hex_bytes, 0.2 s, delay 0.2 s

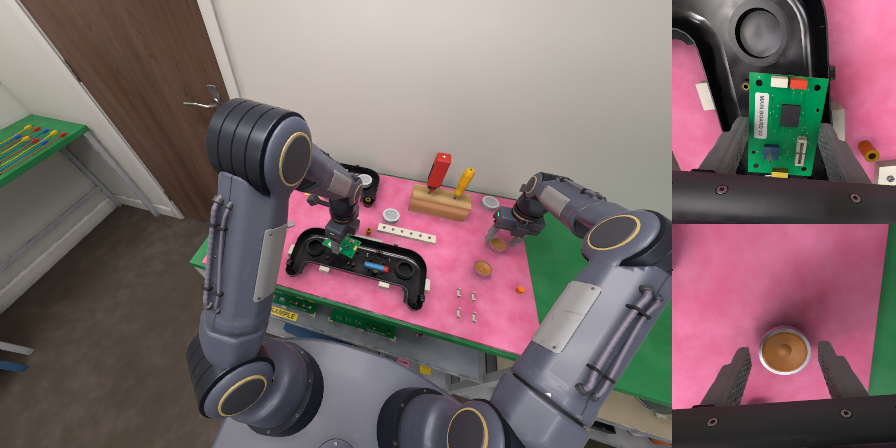R 513 661 441, 0 100 0, 96 0 -28, 61. L 17 638 421, 0 100 0, 49 0 87, 63. Base. Camera 716, 0 80 61, 100 0 0

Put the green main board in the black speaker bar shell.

80080080080080080072B7EB7DD8B37EB80C73276F800800800
